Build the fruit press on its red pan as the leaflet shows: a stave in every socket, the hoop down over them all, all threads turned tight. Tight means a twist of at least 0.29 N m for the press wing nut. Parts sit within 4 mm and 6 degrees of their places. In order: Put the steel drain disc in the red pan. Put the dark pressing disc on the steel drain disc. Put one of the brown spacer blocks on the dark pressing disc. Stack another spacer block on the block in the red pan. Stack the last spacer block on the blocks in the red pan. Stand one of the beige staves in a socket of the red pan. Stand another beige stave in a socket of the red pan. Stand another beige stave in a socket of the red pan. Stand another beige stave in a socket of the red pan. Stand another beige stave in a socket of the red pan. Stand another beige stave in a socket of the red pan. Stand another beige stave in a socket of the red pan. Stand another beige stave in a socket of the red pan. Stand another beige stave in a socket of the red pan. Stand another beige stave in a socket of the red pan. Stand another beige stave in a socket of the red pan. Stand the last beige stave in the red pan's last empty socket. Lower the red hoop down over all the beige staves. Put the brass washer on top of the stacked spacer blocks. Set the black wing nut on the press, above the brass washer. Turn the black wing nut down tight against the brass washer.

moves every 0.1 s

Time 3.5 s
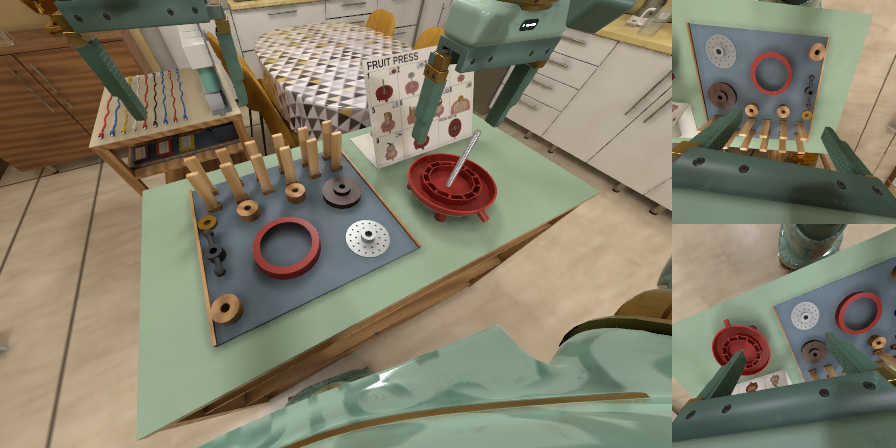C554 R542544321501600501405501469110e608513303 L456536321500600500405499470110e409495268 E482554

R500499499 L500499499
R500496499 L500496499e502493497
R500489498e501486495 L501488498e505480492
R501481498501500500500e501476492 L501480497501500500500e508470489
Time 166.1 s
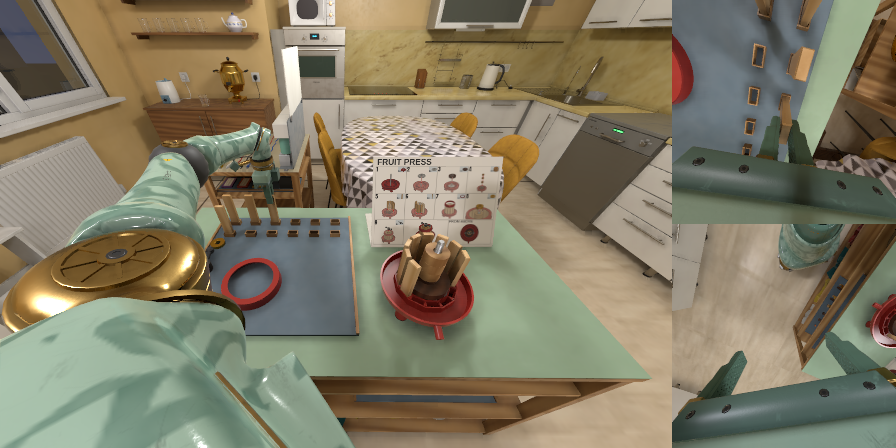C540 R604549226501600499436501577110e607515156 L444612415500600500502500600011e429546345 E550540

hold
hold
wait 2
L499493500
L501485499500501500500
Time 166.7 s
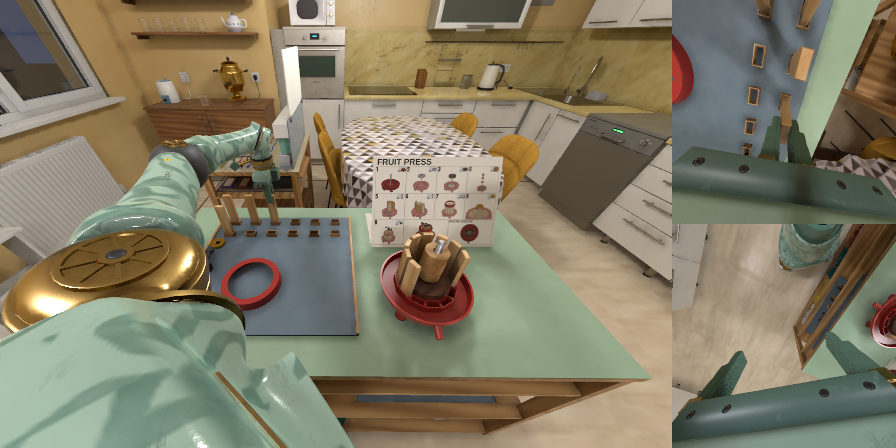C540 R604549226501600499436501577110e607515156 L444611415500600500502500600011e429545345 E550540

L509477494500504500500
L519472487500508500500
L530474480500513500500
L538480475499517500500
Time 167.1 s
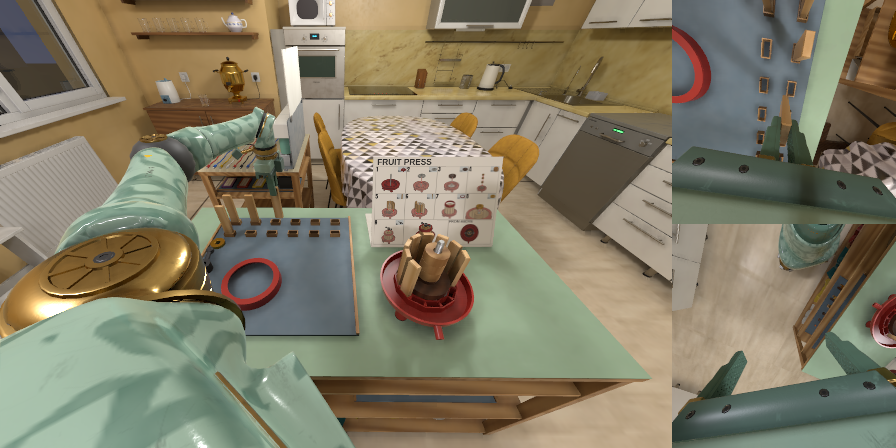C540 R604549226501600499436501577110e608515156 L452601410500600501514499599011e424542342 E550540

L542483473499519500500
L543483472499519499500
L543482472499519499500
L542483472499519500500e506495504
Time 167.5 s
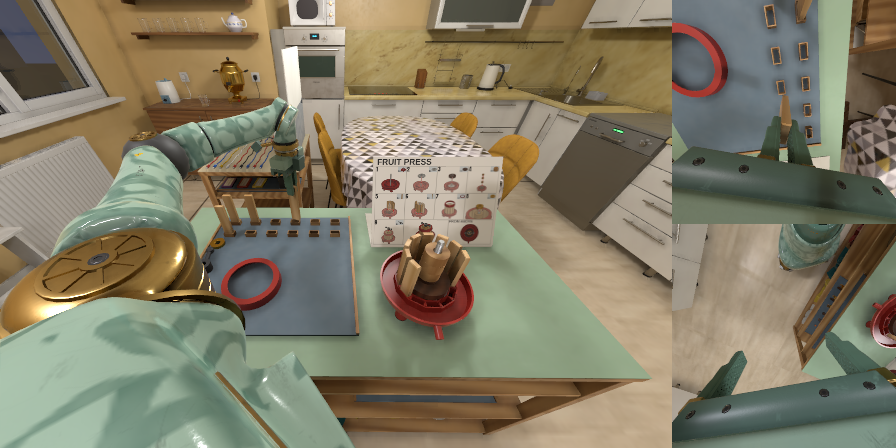C540 R604549226501600499436501577110e608515156 L470593398500600501541499591011e423541342 E550540

L543483472499520500500e511493506
L543483473499520500500e514494507
L543483472499519500500e517494508
L543483472499519499500
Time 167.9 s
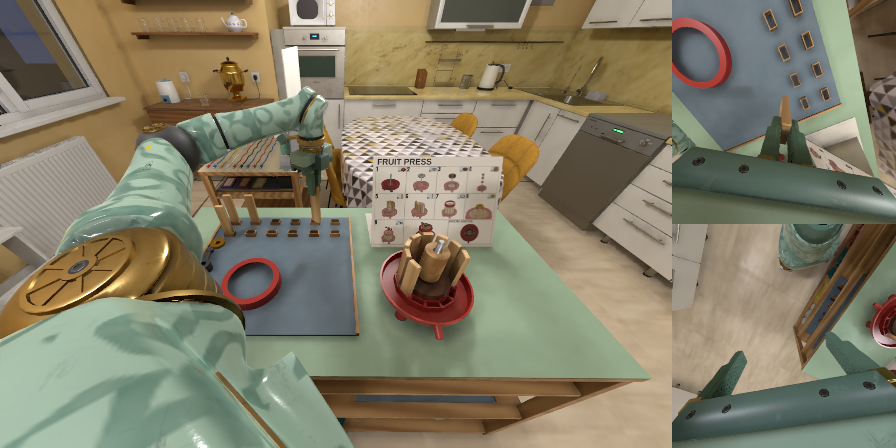C540 R604549226501600499436501577110e607515156 L488585385499600500566500575011e429538345 E550540

L543482472500519499500
L542482473500519500500
L542482473500519500500
L543483472499519500500
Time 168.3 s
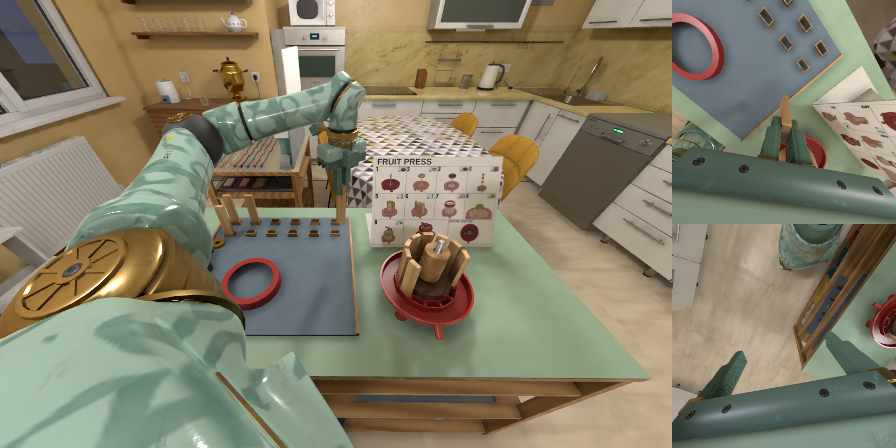C540 R604549226501600499436501577110e607515156 L507578373500600501585500553011e440535348 E550540

L542483472499519500500
L542482473500519499500
L542482473500519499500
L542482472500518500500
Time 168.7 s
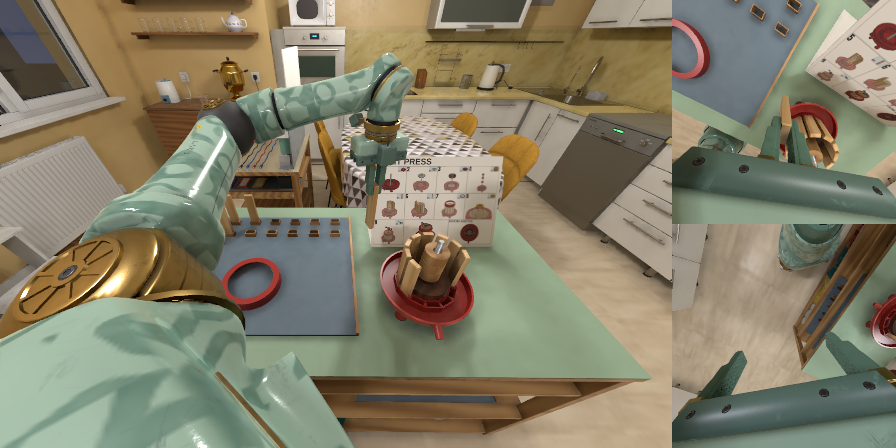C540 R604549226501600499436501577110e607515156 L526570361500600500596500526011e455530350 E550540

L542483472500518500500
L542483473500519499500
L541482473500519499500
L541483472500519499500
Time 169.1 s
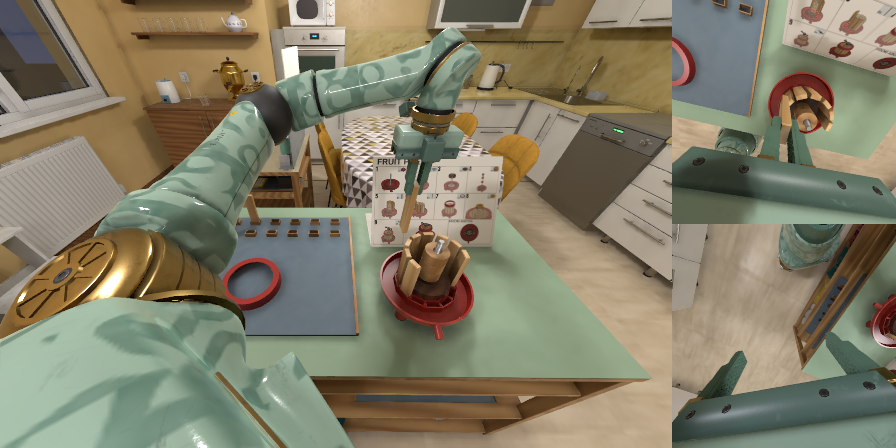C540 R604549226501600499436501577110e607515156 L544563349500600500600500498011e473524348 E550540

L541485472500519499500
L541489473500519500500
L542498473500518500500
L541507473500518499500
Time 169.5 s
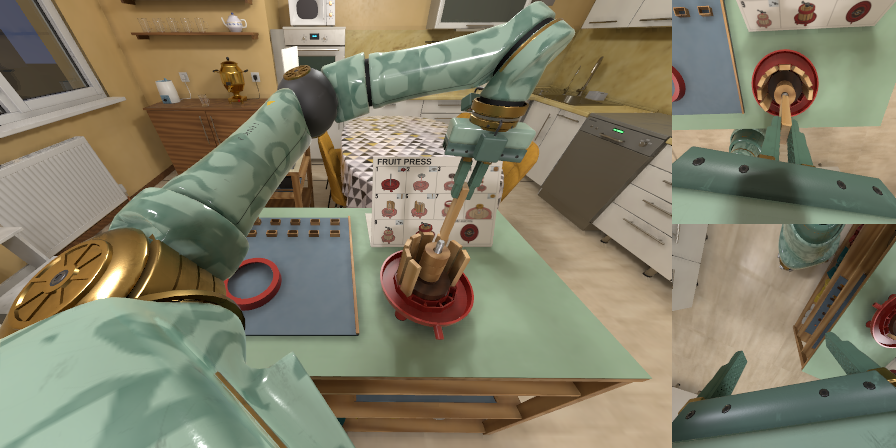C540 R604549226501600499436501577110e607515156 L562559336499600500595501470011e492519341 E550540

L539520475500518499500
L535531478500516499500
L524543485500511499500
L513550492500506499500
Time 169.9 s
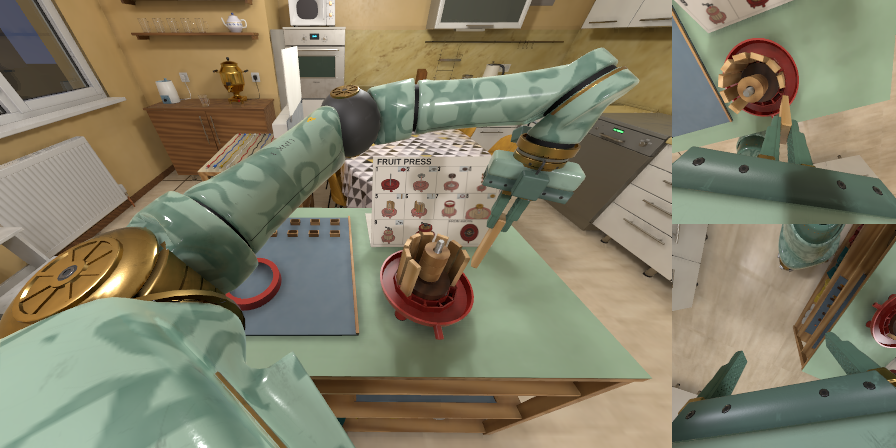C540 R604549226501600499436501577110e607515156 L577572327499600500586501448011e505525335 E550540

L505551497
L502547499500501499500
L501534499
L500520499
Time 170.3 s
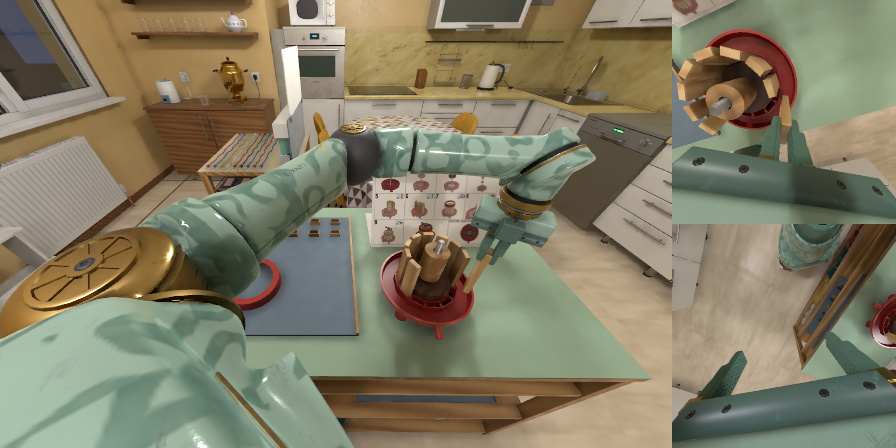C540 R604549226501600499436501577110e607515156 L579591325500600500584500446011e507537335 E550540

L500509500
hold
hold
hold
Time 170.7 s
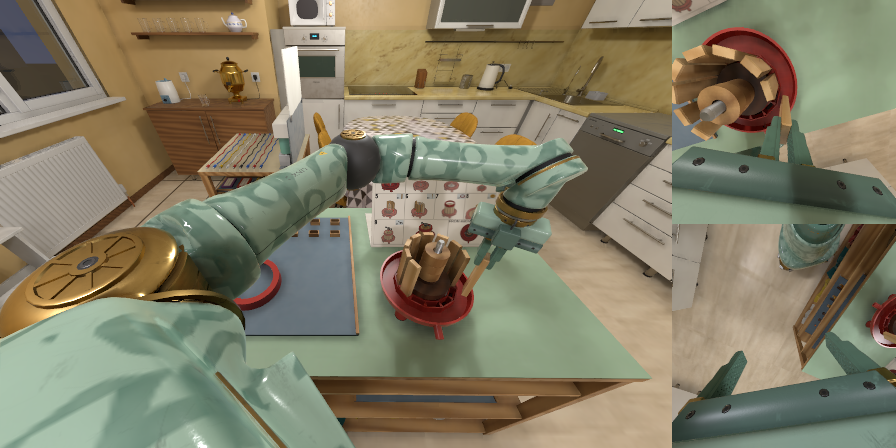C540 R604549226501600499436501577110e607515156 L579593326500600500584500446011e507539336 E550540

L495502502
L491506505
L490509506
L490510505
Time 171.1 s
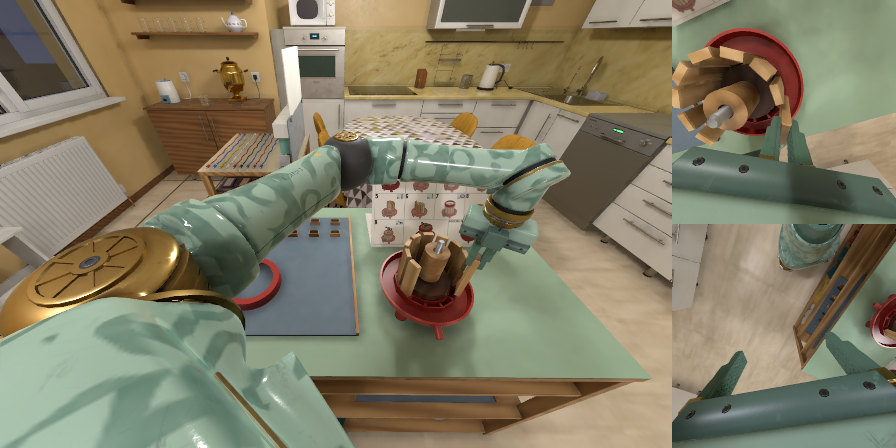C540 R604549226501600499436501577110e607515156 L576597328501600500584499446011e504540338 E550540

L493510503
L497510501
L499511501
L499511500
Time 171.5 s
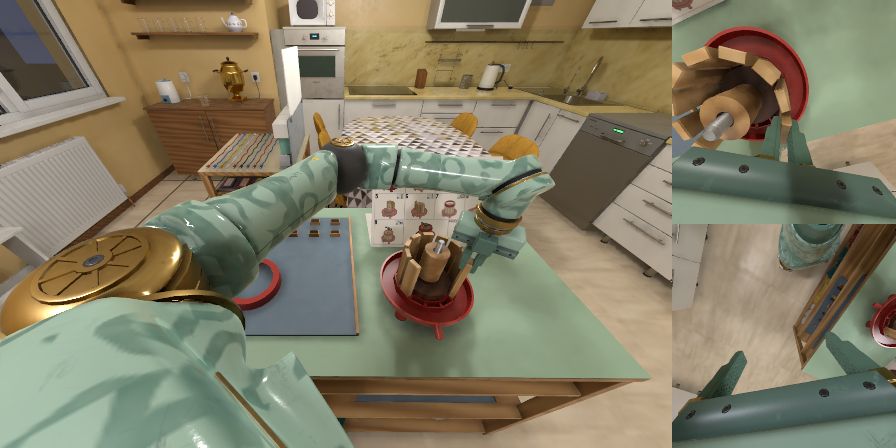C540 R604549226501600499436501577110e607515156 L575601329501600500584500446011e502543339 E550540

L500511499
L500508499500500500500
L499505499
hold
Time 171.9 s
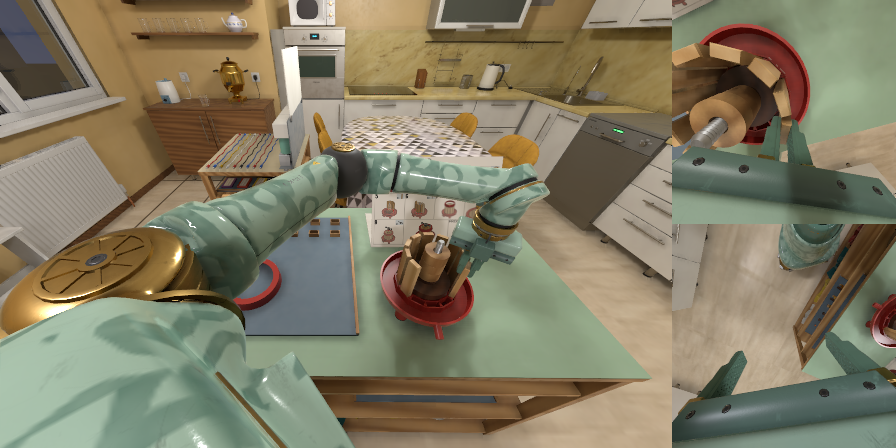C540 R604549226501600499436501577110e607515156 L575604329501600501584500446011e503545339 E550540

hold
hold
L500501500500500500519
hold
hold
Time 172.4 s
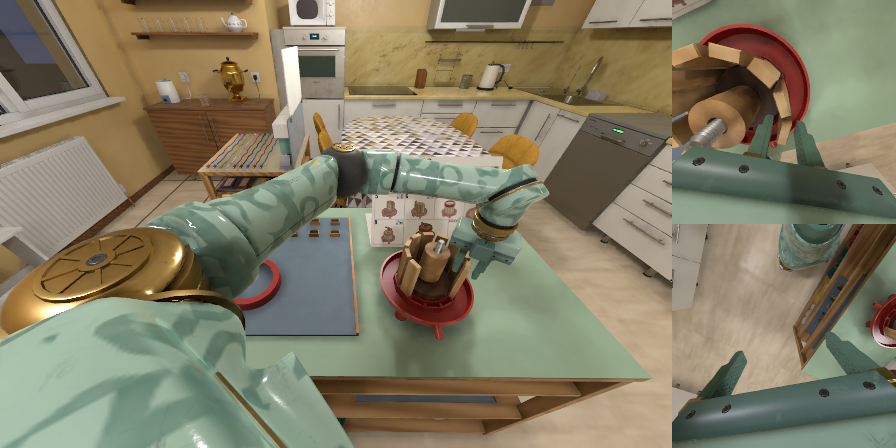C540 R604549226501600499436501577110e607515156 L575605328501600501584500446030e503545339 E550540

hold
L499499499
hold
hold
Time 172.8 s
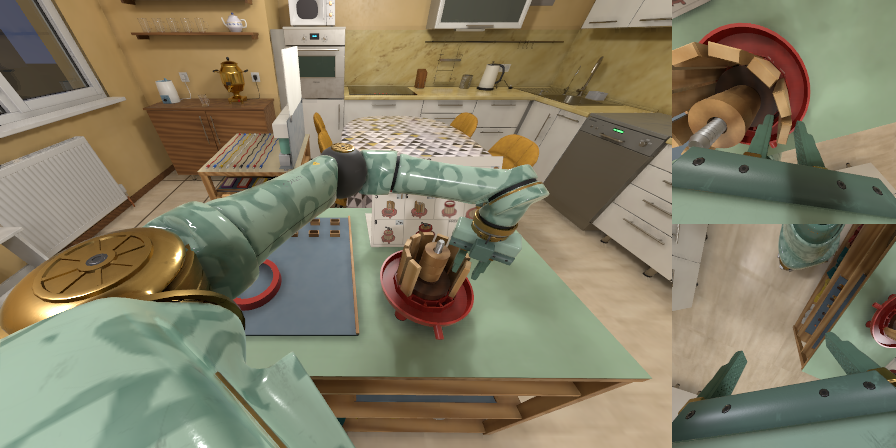C540 R604549226501600499436501577110e607515156 L575605328501600500584500446030e502545339 E550540

L500493500
L499485500
L497473501
L493463504500502500500
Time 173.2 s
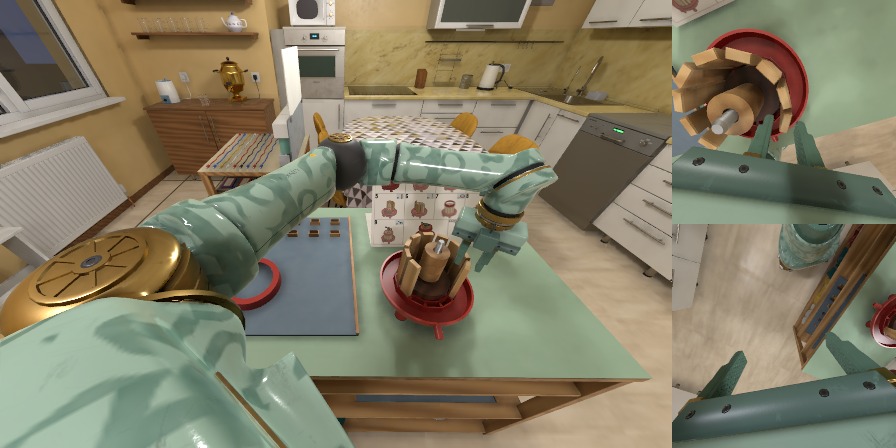C540 R604549226501600499436501577110e607515156 L574596329501600501584500446030e502541339 E550540

L483461511500504500500
L472466518500506501500
L463479525499508501500
L457493528499510501500
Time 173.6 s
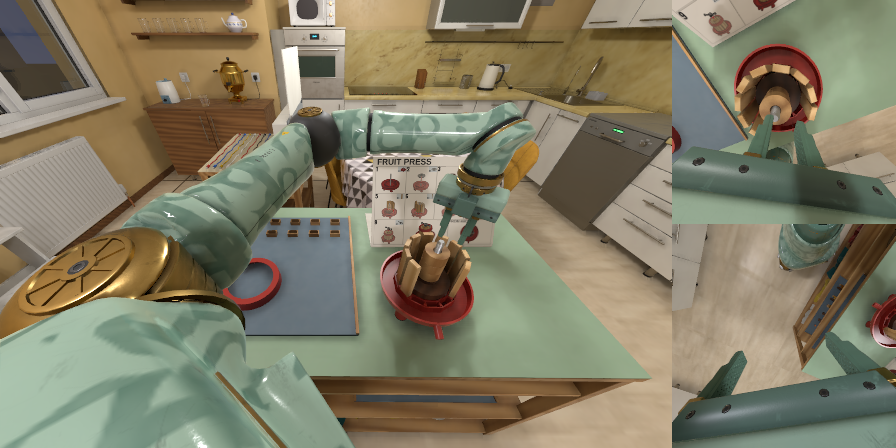C540 R604549226501600500436501577110e607515156 L561584338501600500578500437030e491532345 E550540

L455501530500510500500
L455503530500510500500
L455505530500510501500
L455507530500511501500
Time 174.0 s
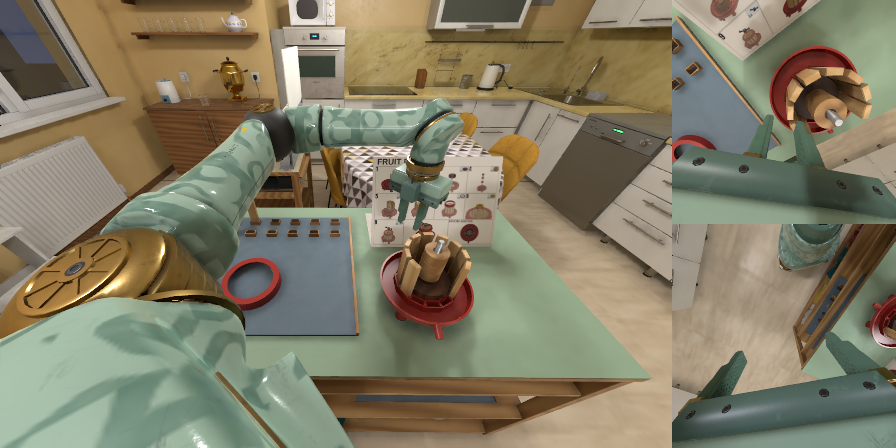C540 R604549226501600500436501577110e607515156 L542586351501600500567500426030e471533350 E550540

L455507529500511501500
L455507529500510501500
L455506529500509500500
L456506529500510500500
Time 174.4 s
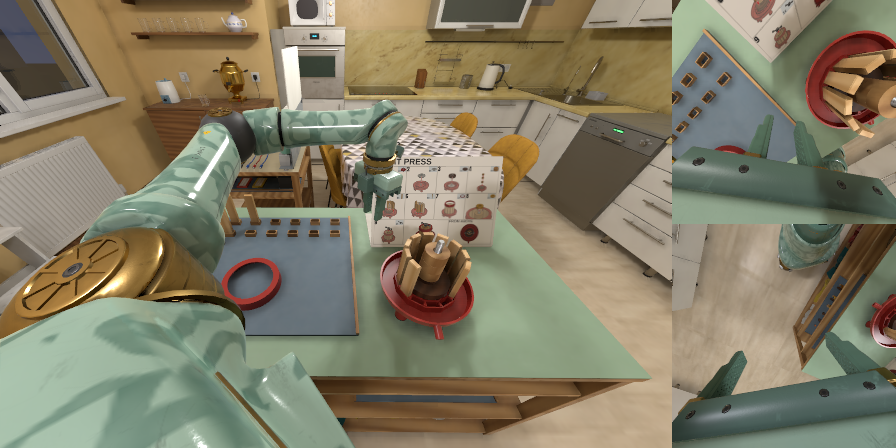C540 R604549226501600500436501577110e607515156 L522589365501600500555499416030e452534351 E550540

L456506530500510501500
L456507529500510501500
L456507529500510500500
L456506529500510500500
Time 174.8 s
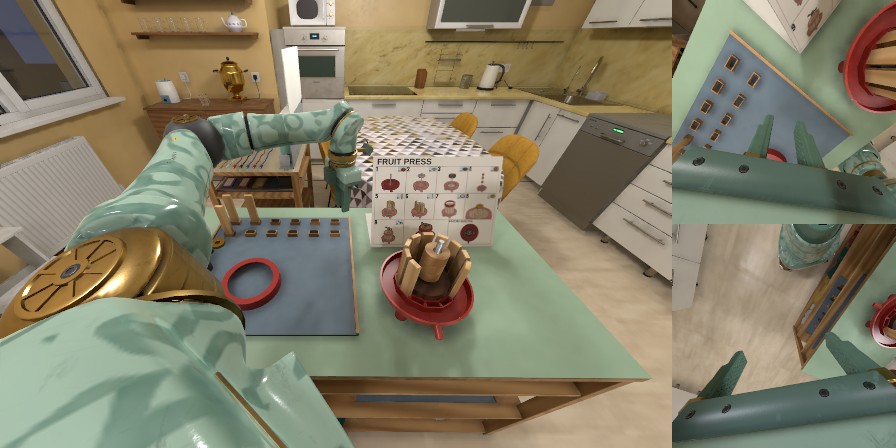C540 R604549226501600500436501577110e607515156 L503592378501600500541499409030e438536348 E550540

L456506529500510501500
L456506529500510501500
L455507529501510501500
L455507529501510500500
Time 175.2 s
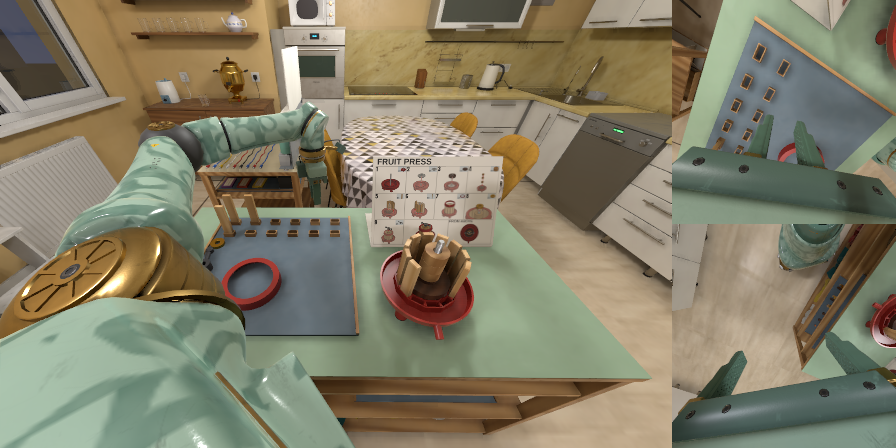C540 R604549226501600500436501577110e607515156 L484595391500600500526500404030e429538345 E550540

L456506529500510500500
L456506529500510500500
L456506529501510501500
L457506529501510501500
